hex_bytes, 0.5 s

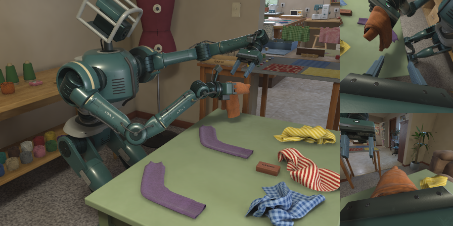R 299 391 1315, 90 12 43, 44 -29 -85, 3. L 313 362 1463, -54 70 -47, -66 -1 75, 64. Base. Camera 1362, -1 35 94, 100 2 0

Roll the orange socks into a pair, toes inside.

7388018B890D793A8BFFF77881280B800800800730800800800
